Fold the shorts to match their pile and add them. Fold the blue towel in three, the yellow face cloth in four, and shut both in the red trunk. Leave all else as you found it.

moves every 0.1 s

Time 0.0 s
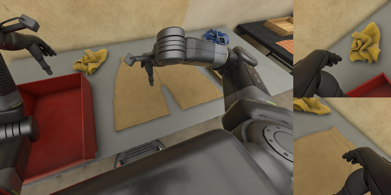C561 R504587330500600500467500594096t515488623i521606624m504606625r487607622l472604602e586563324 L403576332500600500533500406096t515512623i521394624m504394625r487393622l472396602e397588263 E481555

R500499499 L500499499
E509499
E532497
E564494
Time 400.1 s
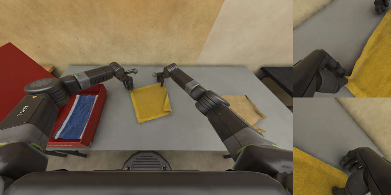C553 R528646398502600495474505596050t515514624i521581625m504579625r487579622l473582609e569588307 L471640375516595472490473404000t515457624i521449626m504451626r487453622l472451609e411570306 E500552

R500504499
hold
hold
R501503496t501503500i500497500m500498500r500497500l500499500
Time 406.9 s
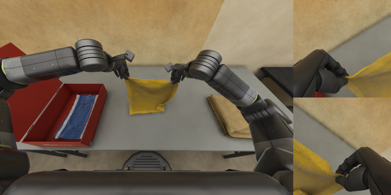C553 R536590346492599511495489599000t515539625i521553626m506553627r487547622l472549609e607582292 L475582344518598510497510401000t515458624i521449626m504451626r487453622l472451609e389547294 E500552

R501480483502501501500e504490502 L501480486503499500500
R501482486502501501500 L501483488e499488498
R501486489501501501500 L501486490502500500500
R500490493 L500490494
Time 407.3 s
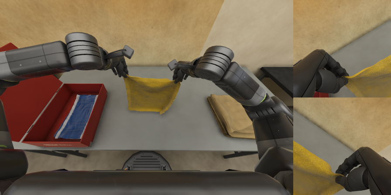C553 R536584341491599514497486599000t515539625i521553626m506553627r487547622l472549609e608578293 L475576341518598513498513401000t515458624i521449626m504451626r487453622l472451609e388543294 E500552

R500496496
hold
hold
hold
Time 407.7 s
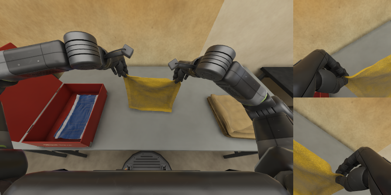C553 R536583340491599513497486599000t515539625i521553626m506553627r487547622l472549609e608578293 L475575340518598513498514401000t515458624i521449626m504451626r487453622l472451609e388542293 E500552

hold
hold
L501499498
hold
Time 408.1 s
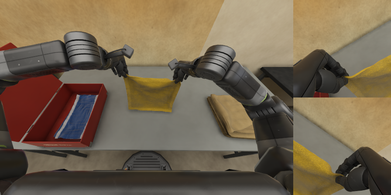C553 R536583340491599513497486599000t515539625i521553626m506553627r487547622l472549609e608578293 L475575340518598513498514401000t515458624i521449626m504451626r487453622l472451609e388542293 E500552

L500499499
hold
hold
hold
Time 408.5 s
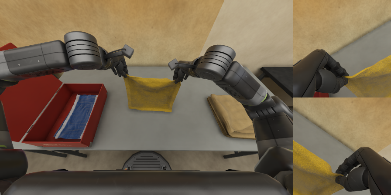C553 R536583340491599513497486599000t515539625i521553626m506553627r487547622l472549609e608578293 L475575340518598513498514401000t515458624i521449626m504451626r487453622l472451609e388542293 E500552

hold
hold
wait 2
R501503502 L500504502500500501500
R501509506 L500510505499500501500
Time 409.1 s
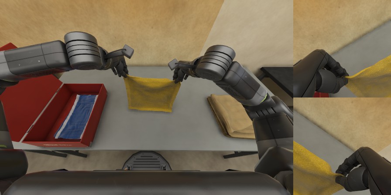C553 R536584341491599513497486599000t515539625i521553626m506553627r487547622l472549609e609578293 L475576341517598513498514401000t515458624i521449626m504451626r487453622l472451609e389543294 E500552

R502514511499500499500 L501516508498500502500
R502516514498500499500 L501519511
R502517515498500499500 L500519513499501502500
R501516515498500499500 L500517514499501502500
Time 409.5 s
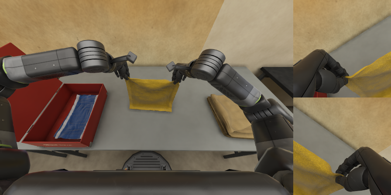C553 R537591346492599511497489599000t515539625i521553626m506553627r487547622l472549609e608581291 L475583345515598510497511401000t515458624i521449626m504451626r487453622l472451609e390546295 E500552

R500515516 L500517515498500501500
R500515517498500500500 L500516516498500500500
R500514517 L500514517
R500513518499500500500 L500513518499500500500
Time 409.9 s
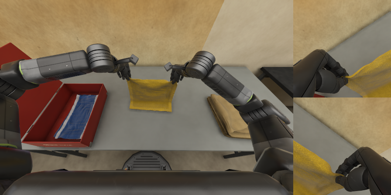C553 R537597353493599508497492600000t515539625i521553626m506553627r487547622l472549609e606583292 L475590351514599507496508400000t515457624i521449626m504451626r487453622l472451609e392550297 E500552

R500513519499500500500 L500514518498500500500e506504505
R500513520498500500500 L500513519e506503505
R500512520 L499512520499500500500
R500512519499500500500 L499513520
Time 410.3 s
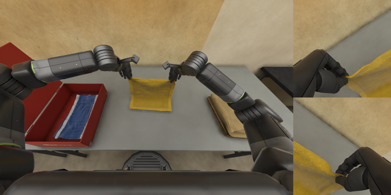C553 R537603362493600505496495600000t515539625i521553626m506553627r487547622l472549609e603584294 L475596360514599505496505400000t515457624i521449626m504451626r487453622l472451609e395552299 E500552

R500511520499500500500 L500513519498500500500
R500511520499500500500 L500512519
R500511522499500500500 L500511521499500500500
R500511523499500500500 L500511523
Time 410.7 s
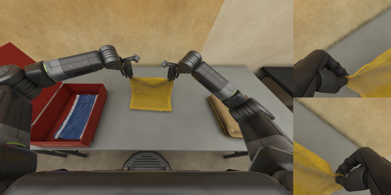C553 R537608371493600503496497600000t515539625i521553626m506553627r487547622l472549609e599585296 L475602369514599502496503400000t515457624i521449626m504451626r487453622l472451609e399554302 E500552

R500511525 L500511525499500500500
R500511526 L500511526
R500510526499500500500e486496511 L500511525e515502509
R500509524e486495511 L500511523500500500500
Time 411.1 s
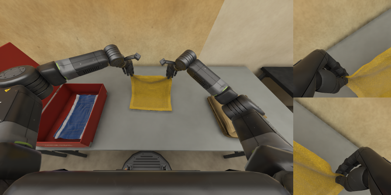C553 R537614382493600501496499600000t515539625i521553626m506553627r487547622l472549609e593585300 L475608380514599501496501400000t515457624i521449626m504451626r487453622l472451609e405557305 E500552

R500509519 L500509519
R500510514 L500510513499500501500
R500510506 L500511505501500500500
R500510498503500500500 L500511497503500500500
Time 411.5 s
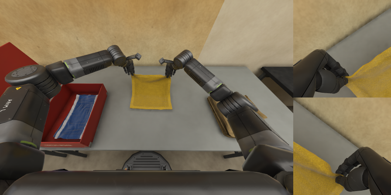C553 R537618389493600501496499600000t515539625i521553626m506553627r487547622l472549609e589585302 L475612386514599500495501400000t515457624i521449626m504451626r487453622l472451609e409558307 E500552

R500511488505501500500 L499512486505499500500
R500511481507501500500 L500512477507499500500
R500511478507501500500 L500513474507499500500
R500511478506500500500 L500513475506499499500
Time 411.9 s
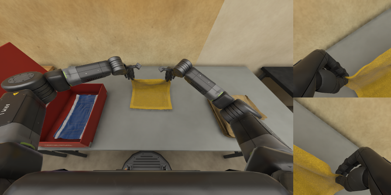C553 R537623383493599509497490599000t515539625i521553626m506553627r487547622l472549609e595590296 L475618379514599509497509400000t515457624i521449626m504451626r487453622l472451609e403563304 E500552

R500512481505500500500 L500513478505500499500
R500512482504500500500 L500514479504500500500
R499512483504500501500 L499515480504499500500
R500511482504501501500 L500515480504499500500e493511492
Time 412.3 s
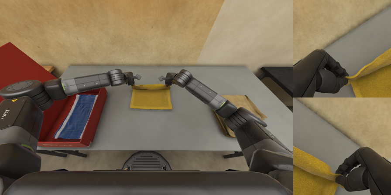C553 R537628376492598516497484599000t515539625i521553626m506553627r487547622l472549609e599595289 L475624371514598516498516401000t515458624i521449626m504451626r487453622l472451609e399568300 E500552

R500511483504501500500 L500514481504500500500e494510493
R500509485504500500500 L500512483504500500500e495510493
R500508488 L500511487503499500500e496510494
R500505492502500500500 L500508490502499500500e498507496
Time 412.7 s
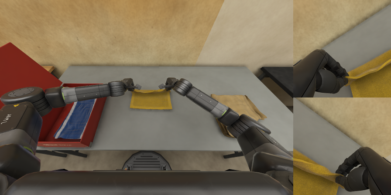C553 R537633370492597521498479598000t515539625i521553626m506553627r487547622l472549609e602599284 L475630365514597521498521402000t515458624i521449626m504452626r487453622l472451609e397573297 E500552

R500503495
hold
hold
L500499499
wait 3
R500499500
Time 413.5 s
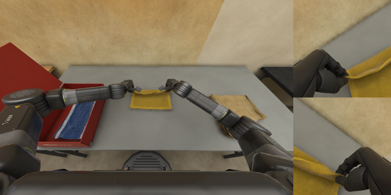C553 R537634369492597522498478597000t515539625i521553626m506553627r487547622l472549609e602600283 L475631364514597521499522402000t515458624i521449626m504452626r487453622l472451609e397574297 E500552

hold
R500499499
hold
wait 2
R500500495501500500500 L499501495501500500500
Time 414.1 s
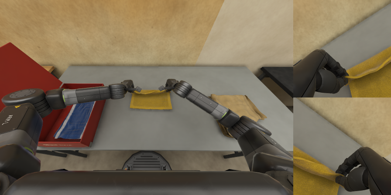C553 R537634369492597522498478597000t515539625i521553626m506553627r487547622l472549609e602600283 L475631364514597521499522402000t515458624i521449626m504452626r487453622l472451609e397574297 E500552

R500502490 L499503490
R499503485502500500500 L499505484502500501500
R499504483e507502490 L499506482503500501500
R499506482502500500500e507503489 L500508481503500501500
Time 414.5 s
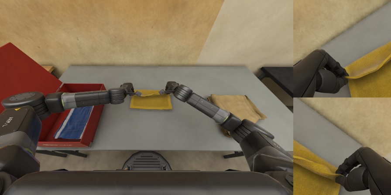C553 R537636364492597524498476597000t515539625i521553626m506553627r487547622l472549609e604601280 L475633358514596524498524403000t515458624i521449626m504452626r487453622l472451609e395576295 E500552

R500505482502501500500e506504489 L499508482502500502500
R499506482502501500500 L499509482502500502500
R499506483502500500500 L499508482502499501500
R499507483502500500500 L499509482502499501500
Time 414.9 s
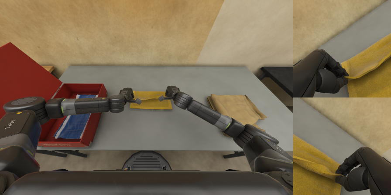C553 R537638357492596527498473596000t515539625i521553626m506553627r487547622l472549609e606603275 L474637351511596527498527404000t515458624i521449626m504452626r487453622l472451609e394580292 E500552

R500506483502501500500 L499509483502500501500
R499506484502501500500 L499509484502500501500e499506496
R499506486502501500500 L499509485
R499505489 L500507489501500501500
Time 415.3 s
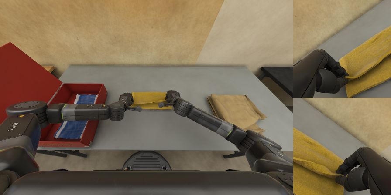C553 R537641351493595530500470595000t515539625i521553626m506553627r487547622l472549609e607605270 L474641345510595529498530405000t515458624i521449626m504452626r487453622l472451609e393583290 E500552

R500504492 L500505492
R500502495501500500500 L500502495501500500500
hold
hold
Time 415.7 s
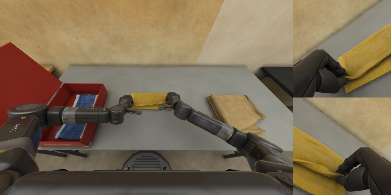C553 R537642349493595531500469595000t515539625i521553626m506553627r487547622l472549609e608606268 L474643343510595530498531405000t515458624i521449626m504452626r487453622l472451609e393584289 E500552

hold
hold
hold
L499499501
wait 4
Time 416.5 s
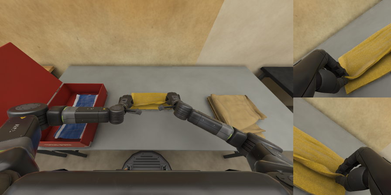C553 R537643349493595531500469595000t515539625i521553626m506553627r487547622l472549609e608606268 L474643343510595530498531405000t515458624i521449626m504452626r487453622l472451609e393584289 E500552

R500499498 L500500497
R500499496 L500500495
R501499495 L500499494
R501499495 L500499494
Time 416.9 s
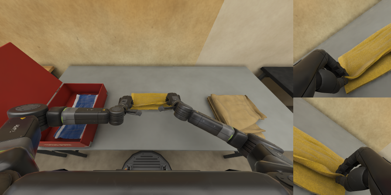C553 R537642348493595531500469595000t515539625i521553626m506553627r487547622l472549609e608606268 L474643342510595530498531405000t515458624i521449626m504452626r487453622l472451609e393585289 E500552

hold
hold
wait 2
Rt505539479i498479490m499488493r500502500l500502501 L499499499t505465480i497522489m501509494r500498500l500498500
R500499499t503518492i499496497m498500497r500508500l498511502 Lt503485492i499504498m500497498r499489501l498492501
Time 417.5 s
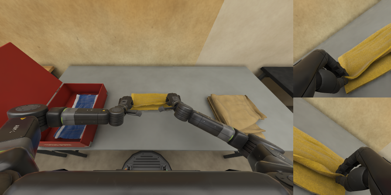C553 R537642348493595531500469595000t514539625i521553626m505553627r487547622l472549609e608606267 L474643341510595530498531405000t515458624i522449626m506451626r487453622l472450609e393585288 E500552

Rt501492499i500513500m499516500r499524502l499521501 L500499499t500510500i499488500m498485500r499480500l499482501
Rt501482500i500517500m500519500r500522500l501523500 Lt499519501i499482500m497481500r500484500l500481500
Rt501478500i500518499m501516499r501517499l502515499 Lt499523501i499483498m498481500r502492499
Rt500486500i500510499m500507499 Lt500514501i500489499m500489500r501493500l501493499
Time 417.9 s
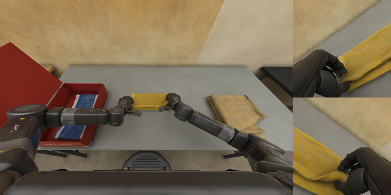C553 R537642347493595531500469595030t515525624i521570626m504571626r487570622l472573610e608606267 L474643341510595530498531405025t515473624i521433626m504433625r487435622l472431610e393585288 E500552

Rt500496500i500503499 Lt500504500i500497500m500497500l501497500
hold
Rm500499500
R500498499 L500498499
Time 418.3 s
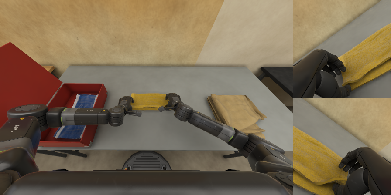C553 R537642347493595531500469595037t515521624i521573625m504573625r488573622l472574610e608606267 L474643341510595530498531405032t515477624i521430626m504430625r487430622l472428610e393585288 E500552

R500498498
R500498498 L500498499
R500498498 L500498499
L500498499
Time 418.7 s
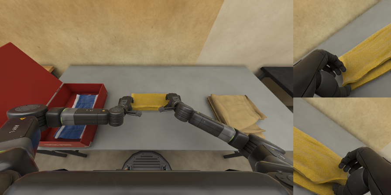C553 R537642347493595531500469595037t515521624i521573625m504572625r488573622l472574610e609606267 L474642340510595530498531405032t515477624i521430626m504430625r487430622l472428610e393585288 E500552

R500498499 L499498499
R500498498
L500498499
hold
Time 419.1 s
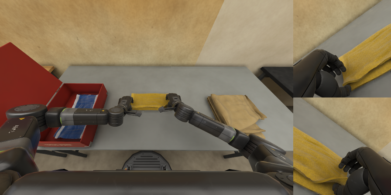C553 R537641346493595531500469595037t515521624i521573625m504572625r488573622l472574610e609606267 L474642340510595530498531405032t515477624i521430626m504430625r487430622l472428610e392585288 E500552

R499498499
L500499499
hold
R500499500
hold
R500499496499500500500 L500497498499500500500
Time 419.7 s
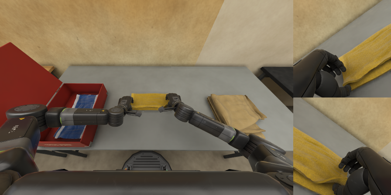C553 R537641346493595531500469595037t515521624i521573625m504572625r488573622l472574610e609606267 L474642340510595530498531405032t515477624i521430626m504430625r487430622l472428610e392585288 E500552

R500498489497500500500 L500494495498500500500
R500497484496500500500 L500490492497501500500
R500495483495499500500e506493500 L499486490496501500500
R499493486494498499500 L498482490496502501500
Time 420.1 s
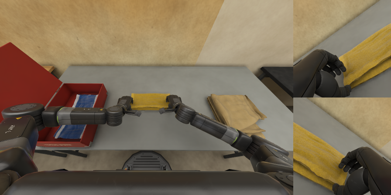C553 R537640341493596526499474597037t515521624i521573625m504572625r488573622l472574610e610605266 L474638337510596526497527404032t515477624i521430626m504430625r487430622l472428610e391583288 E500552

R499492492495496499500 L497482492496503501500e492484501
R498491497496494499500 L495481493496503500500e490482499
R497489499496494498500 L493480493496504500500
R496487499495494498500 L491479494496504501500
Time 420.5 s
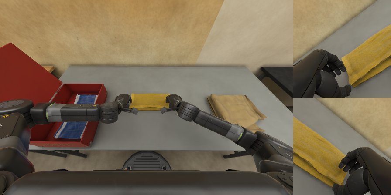C553 R536637338493598519492481598037t515521624i521573625m504572625r488573622l472574610e612601269 L472631334510597520493521403032t515477624i521430626m504430625r487430622l472428610e387576287 E500552

R494486499495494498500 L489478495496504501500
R494485500496494499500 L489477496497504500500
R493486500497494499500 L489478496497504500500
R494487500497495499500 L489481498497503500500
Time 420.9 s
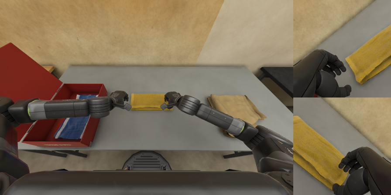C553 R534632338494599512483487598037t515521624i521573625m504572625r488573622l472575610e612598273 L467622332511598515487516402032t515477624i521430626m504430625r487430622l472428610e381569284 E500552

R495489500497496499500 L491484499498503500500
R497492500 L494489500
L498495499499501500500
hold
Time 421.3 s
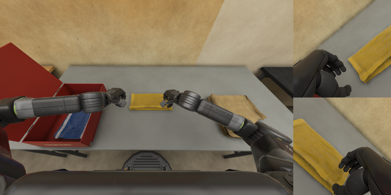C553 R532629338495599509479490597037t515521624i521573625m504572625r488573622l472575610e611597276 L465617331511599512484514402032t515477624i521430626m504430625r487430622l472428610e379565281 E500552

hold
hold
R496497502500496500500t500494500i500506500m500506500r500506500l500507500 L495493499
R491494504499492499500m500507500 L490487497499502500500
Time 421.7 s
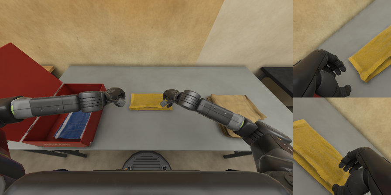C553 R531628339494599509476490596042t515518624i521576625m504575625r488576622l472578610e611597276 L463616331511599512484514402032t515477624i521430626m504430625r487430622l472428610e378564280 E500552

R486492507499488498500r500505500 L485481495499503500500
R484492508499486498500 L482478494499504499500e484481477
R482493509499484498500t500499500 L481477495499504499500
R482494508498484498500 L482478494498504499500
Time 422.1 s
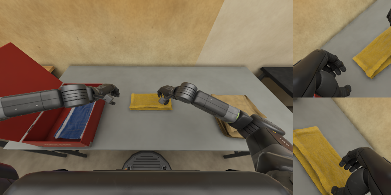C553 R524625342496600506456493589049t515515624i521579625m504579625r488579622l472581610e608594283 L456607329513599510479512403032t515477624i521430626m504430625r487430622l472428610e372557271 E500552

R481494509498484499500 L483479494498504499500
R481495508498484499500 L484481495499504499500
R481497508499484498500 L486482496499504499500
R480497507499485498500 L486484496498504499500
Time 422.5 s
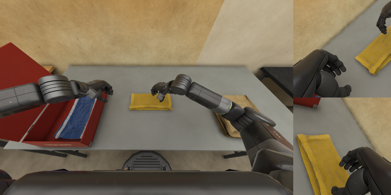C553 R516624345498600503436497577049t515515624i521579625m504579625r488579622l472581610e603592290 L450600327515599507473511404032t515477624i521430626m504430625r487430622l472428610e367553261 E500552

R479497507499485499500 L487485496498504499500
R479498506499484498500 L488487496499504499500
R479500506499484498500 L490490496499504500500
R478499506499485499500 L491491497499503500500
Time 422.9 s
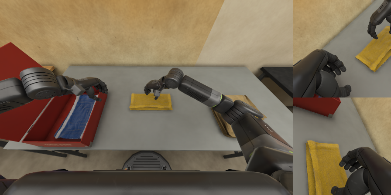C553 R507624348500600500420500560049t515515624i521579625m504579625r488579622l472581610e595590297 L445595325516599504468509406032t515477624i521430626m504430625r487430622l472428610e365551254 E500552

R477501506499485499500 L492491497499502499500
R475503505499484498500 L492492497499502499500
R474504505499484498500 L493493497500502499500
R473505505500485499500 L493493498500502499500
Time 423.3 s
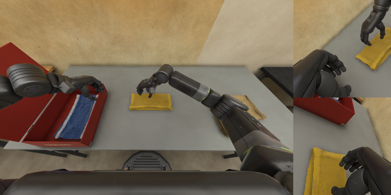C553 R496625350503600499409503541049t515515624i521579625m504579625r488579622l472581610e585588303 L441592324518598503465509407032t515477624i521430626m504430625r487430622l472428610e365551249 E500552

R473507505500485499500e472495513 L494494498500502499500
R474509504500484498500 L495494497499502500500
R475509504500484498500 L495495497499502500500
R476511503499485499500 L495496497500502499500
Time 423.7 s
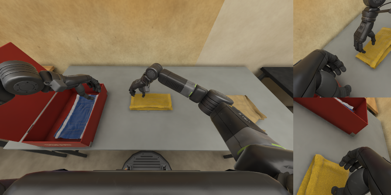C553 R485629352506600499402506519049t515515624i521579625m504579625r488579622l472581610e572586308 L438590323519598501462508408032t515477624i521430626m504430625r487430622l472428610e364551246 E500552

R479513502499486499500 L496498497500502499500
R481515501500488498500 L497499496
R485518500501491498500 L498499496500501500500
R488521500501494498500 L498499496500501500500
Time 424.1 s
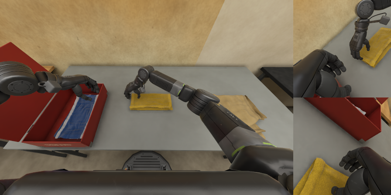C553 R477637353509600500400509503049t515515624i521579625m504579625r488579622l472581610e560587309 L437590322519598501461509408032t515477624i521430626m504430625r487430622l472428610e364551243 E500552

R492520500500496498500 L499498497500501500500
R494515499 L500498498500501500500
R497508499
L501499499
